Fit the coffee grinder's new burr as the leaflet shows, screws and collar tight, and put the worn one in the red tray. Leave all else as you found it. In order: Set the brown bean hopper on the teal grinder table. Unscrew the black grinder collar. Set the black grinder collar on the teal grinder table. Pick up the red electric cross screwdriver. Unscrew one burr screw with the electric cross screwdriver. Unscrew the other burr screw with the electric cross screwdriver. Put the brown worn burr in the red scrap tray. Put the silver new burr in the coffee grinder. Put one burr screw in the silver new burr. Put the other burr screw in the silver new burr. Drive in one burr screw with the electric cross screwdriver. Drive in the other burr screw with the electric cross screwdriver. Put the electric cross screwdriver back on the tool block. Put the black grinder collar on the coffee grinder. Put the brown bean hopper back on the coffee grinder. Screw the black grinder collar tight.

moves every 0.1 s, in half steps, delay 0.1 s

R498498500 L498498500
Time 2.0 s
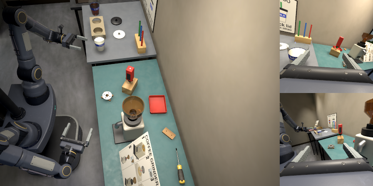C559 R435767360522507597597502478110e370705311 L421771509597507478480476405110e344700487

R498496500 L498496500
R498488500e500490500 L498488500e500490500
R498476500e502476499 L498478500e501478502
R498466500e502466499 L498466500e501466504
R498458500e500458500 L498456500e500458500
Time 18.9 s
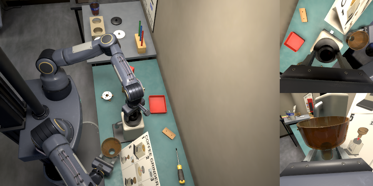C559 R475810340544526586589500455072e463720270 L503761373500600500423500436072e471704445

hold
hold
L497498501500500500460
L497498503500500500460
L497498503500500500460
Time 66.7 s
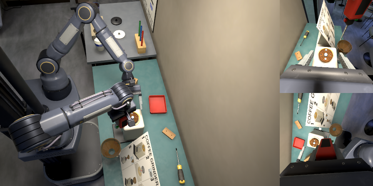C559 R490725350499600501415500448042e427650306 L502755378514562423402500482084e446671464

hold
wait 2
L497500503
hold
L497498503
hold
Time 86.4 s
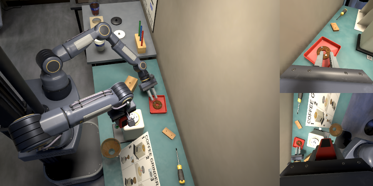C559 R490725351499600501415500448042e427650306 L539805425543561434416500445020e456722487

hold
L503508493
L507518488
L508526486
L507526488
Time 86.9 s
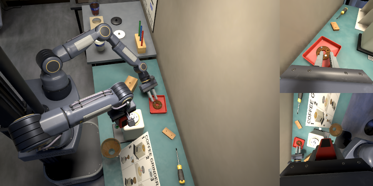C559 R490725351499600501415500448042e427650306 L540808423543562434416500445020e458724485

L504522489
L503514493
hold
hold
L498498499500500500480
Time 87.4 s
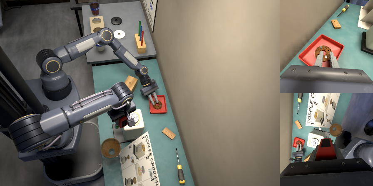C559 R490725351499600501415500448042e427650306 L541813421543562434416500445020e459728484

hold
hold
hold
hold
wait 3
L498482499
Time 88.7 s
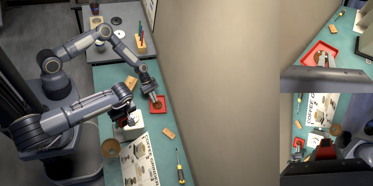C559 R490725351499600501415500448042e427650306 L539802418542562433415500447008e458718484

L459408451498512499500
L458404449498514499500
L454410447499514502500
L451412444500514500500
L449420439500514500500
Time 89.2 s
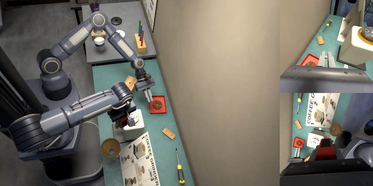C559 R490725351499600501415500448042e427650306 L528777404534562429410500457008e453696481

L444426434500516500500
L439434428500518500500
L436446424500518500500
L433460421500520500500e498474473
L437476425500518500500
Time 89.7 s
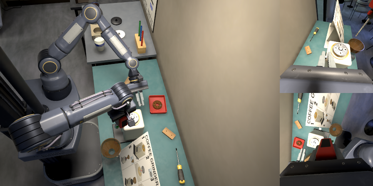C559 R490725351499600501415500448042e427650306 L511757384522562425404501473008e449679472

L454502447500514500500
L473524472
L489522491
L496508499
L497500501500502500500
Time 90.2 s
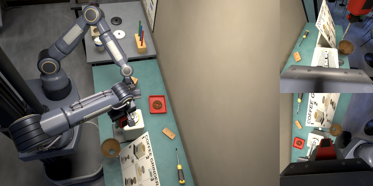C559 R490725351499600501415500448042e427650306 L503759374515562423402501481008e451680470

hold
hold
hold
L500498496
L499498491
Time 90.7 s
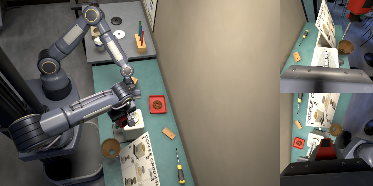C559 R490725351499600501415500448042e427650306 L503759374515562423402500482008e451681470

L500500489
L500500489
L500498489
L501498487
L500498489
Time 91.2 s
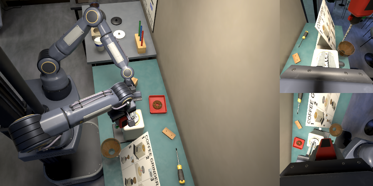C559 R490725351499600501415500448042e427650306 L503760370515562423402500482008e453681467

L500500489
L498500488
L498498488
L500498489
L502500490
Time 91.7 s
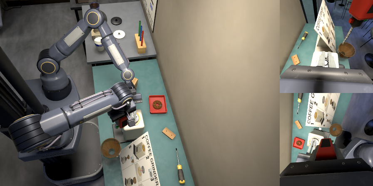C559 R490725350499600501415500448042e427650306 L504760367515562423402500482008e454681465

L501500492
L500504496
L498508499
L497506501
L497504501
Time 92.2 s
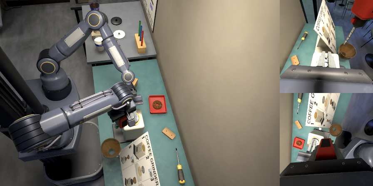C559 R490725350499600501415500448042e427650306 L504761366515562423402500482008e456682464

L496502500
L497502501
L497502501
L497504501
L497506501
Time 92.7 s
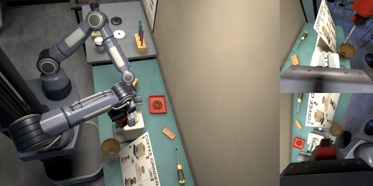C559 R490725350499600501415500448042e427650306 L504762366515562423402500482008e456683464

L497508501
L497508501
L497506501
L497496501
hold
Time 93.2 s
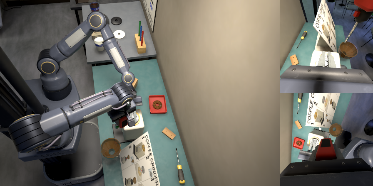C559 R490725350499600501415500448042e427650306 L504764366515562423402500482008e457684464

hold
hold
hold
hold
hold
L500500500
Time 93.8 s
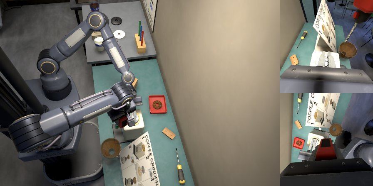C559 R490725350499600501415500448042e427650306 L504764366515562423402500482008e457684464

L498502499
L497504501
hold
hold
L497502501500498500512
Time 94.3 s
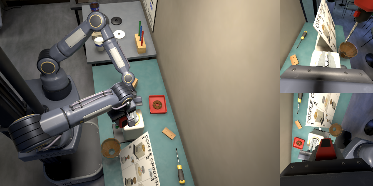C559 R490725350499600501415500448042e427650306 L504764366515562423402501482008e457684464

hold
hold
hold
hold
L498498499
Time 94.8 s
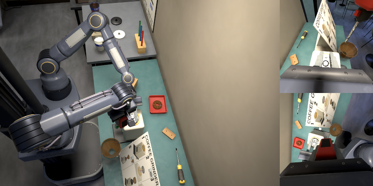C559 R490725351499600501415500448042e427650306 L504765366515562423402500481020e457684464

L497494501
L496488505
L506480511500498500500
L537476521500490500500
L566480533500480500500
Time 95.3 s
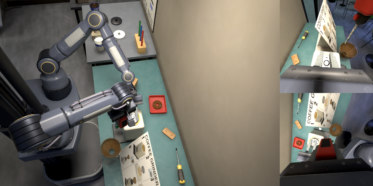C559 R490725351499600501415500448042e427650306 L506762368517562423402500479020e456683464

L585498541500474500500
L592516550498470499500
L580538558498474499500
L567554570500476500500
L553564573500480500500
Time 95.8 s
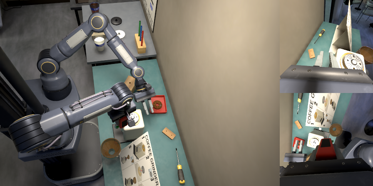C559 R490725351499600501415500448042e427650306 L530768383535562430411500455020e459688466

L544570574501482498500
L539572574501484498500
L535572573500486500500
L532572571500486500500
L529574572500486500500
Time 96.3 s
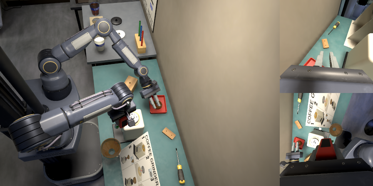C559 R490725351499600501415500448042e427650306 L540786401544562435417500444020e461702474

L528576574500488500500e497578533
L526570569501488498500e498576527
L521554554501490498500
L515538538500494500500
L505518519500496500500
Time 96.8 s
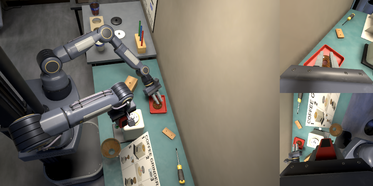C559 R490725351499600501415500448042e427650306 L548805419551562440424500435020e461722481

hold
L498498499
hold
L501500498
L504508495
L506518491
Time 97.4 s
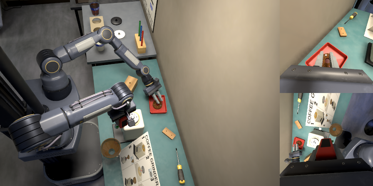C559 R490725351499600501415500448042e427650306 L548806419552562440424500434020e461723481

L509526489
L510526487
L506520490
L502512494
L499504497
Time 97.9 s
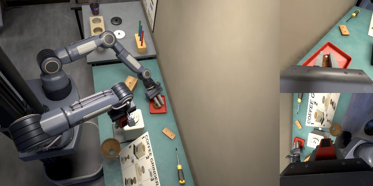C559 R490725351499600501415500448042e427650306 L551812417552562440424500435020e463729477

hold
hold
L500498500500500500480
hold
hold
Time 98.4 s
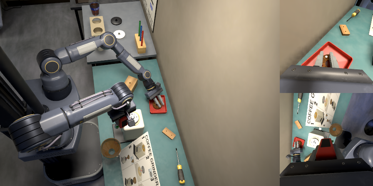C559 R490725351499600501415500448042e427650306 L551813416552562440424500435020e463730477

hold
hold
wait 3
L497482501
L494464498
L481446488500506500500
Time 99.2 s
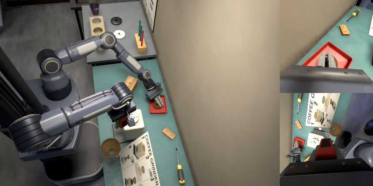C559 R490725351499600501415500448042e427650306 L551812416552562440424500435008e463729477

L462434476500512500500
L448424468500516500500
L440420461500518500500
L438418460500518500500
L437418459500518500500
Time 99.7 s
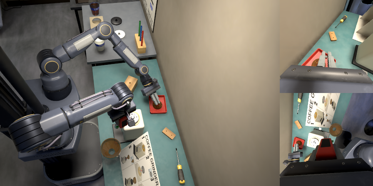C559 R490725351499600501415500448042e427650306 L539792409544562435417500444008e458707480

L437418459500520500500
L435418459500520500500
L435420459497520501500e471440497
L433420458497520501500e471444497
L433426458500520500500e471446492
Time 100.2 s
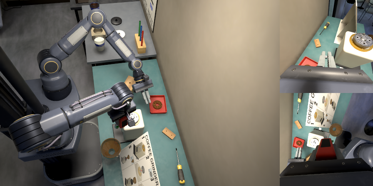C559 R490725351499600501415500448042e427650306 L524772399533562428409500458008e452691480

L428428454500522500500
L424444452500524500500
L424462452500522500500
L444498467500516500500
L468524483500510500500
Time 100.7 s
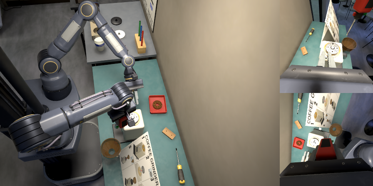C559 R490725351499600501415500448042e427650306 L503756385517562423402500478008e445678477

L487522495
L496508499
hold
hold
hold
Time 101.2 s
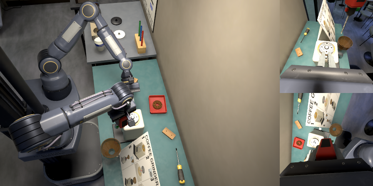C559 R490725351499600501415500448042e427650306 L501759384515562423402500481008e446680477

L500498496
L499498491
L500498489
L500500489
L498500488
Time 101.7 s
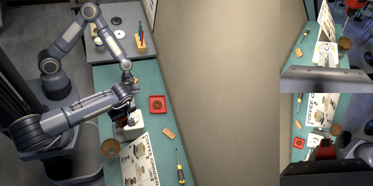C559 R490725351499600501415500448042e427650306 L501759382515562423402500481008e447680476

L498498488
L500498489
L500500489
L500500489
L500498489
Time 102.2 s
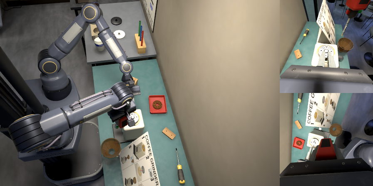C559 R490725351499600501415500448042e427650306 L501760379515562423402500481008e449681474

L500498489
L500498489
L500500489
L500504494
L498508499
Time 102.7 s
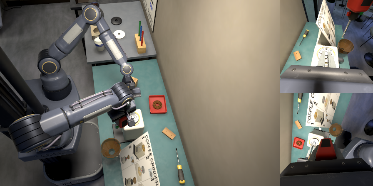C559 R490725351499600501415500448042e427650306 L502760376515562423402500481008e451681471

L497508501
L497504501
L497502501
L497502501
L497502501
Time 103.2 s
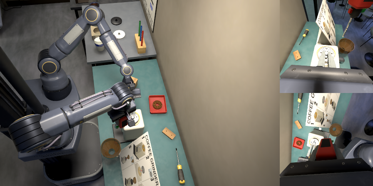C559 R490725351499600501415500448042e427650306 L502762376515562423402500481008e451682472

L498504499
L498506499
L498508499
L497510501
hold
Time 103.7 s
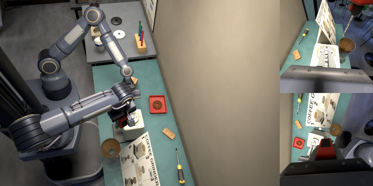C559 R490725351499600501415500448042e427650306 L502764376515562423402500481008e452683472

L497496501
hold
hold
hold
hold
hold
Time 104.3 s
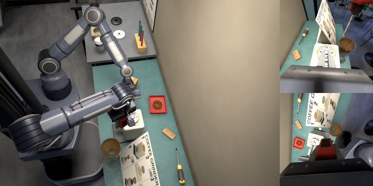C559 R490725351499600501415500448042e427650306 L502764376515562423402500481008e452683472

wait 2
L498502499
L498504499
L497504501
L497498501
hold
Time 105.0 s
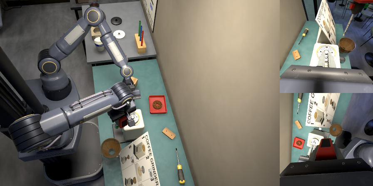C559 R490725351499600501415500448042e427650306 L502764376515562423402500481008e452684472

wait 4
L498498499500500500512
hold
hold
L497500501
hold
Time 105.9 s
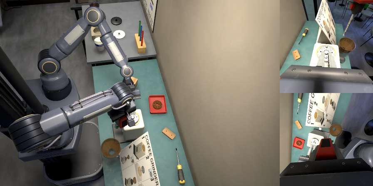C559 R490725351499600501415500448042e427650306 L502764376515562423402500481017e452684472

hold
R499496502500502500500 L497496501
R513492520500512500500 L499490504
R530488542500524500500 L497480507498500499540
R546484562498534499500 L496458516494500500540
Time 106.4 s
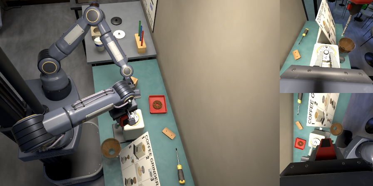C559 R492724353499600501412500453042e429650307 L502763377515562423402500481020e452683472

R554484574498542499500 L495434524487500499540
R544496563498536499500 L494416530480500496540
R530510544500526500500 L494408532474500494540
R513510520 L492406529473500493540
R502502505501504498500 L493412527474502494500
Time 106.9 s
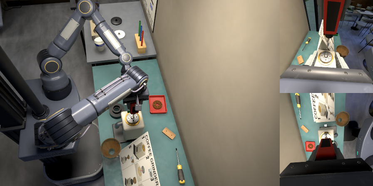C559 R504724369499600500402499481042e448655314 L501741384517546413402500481071e440681485

L495424524478502495500e469514539
R498496499500500500500 L498446516484500498500
L497470507490500498500
hold
hold
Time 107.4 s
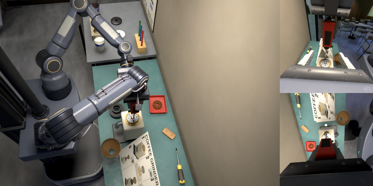C559 R504724369500600500402500481042e448655314 L501729389518534408402500481084e434682491

L498500499
L499500497
L501506481
L504514458
L507522440
L508524432
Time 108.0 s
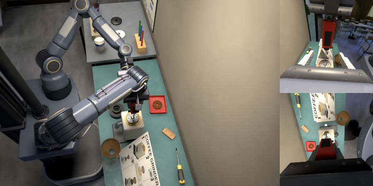C559 R504724369500600500402500481042e448655314 L501730384518534408402500481084e437684489

L508524428
L508524432
L515518452
L523510475
L526502493
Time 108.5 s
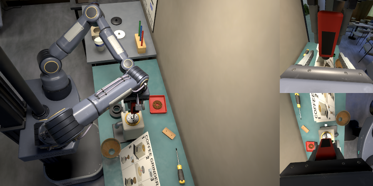C559 R504724368500600500402500481042e448655314 L505737366517534408402500482084e452689479

L523498501
L514498503
hold
L491498501
L482498501
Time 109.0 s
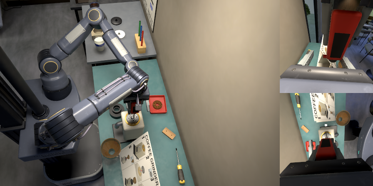C559 R504724369500600500402500481042e448655314 L510737366518534408402500481084e453690478

L474490522
L469478550
L470468574e445480547
L473466584
L478470575
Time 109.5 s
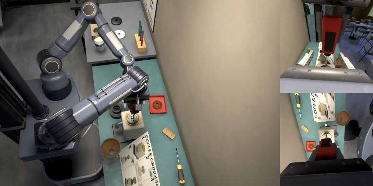C559 R504724369500600500402500481042e448655314 L504733376518534408402500481084e444686485

L485478554
L491488529
hold
hold
hold
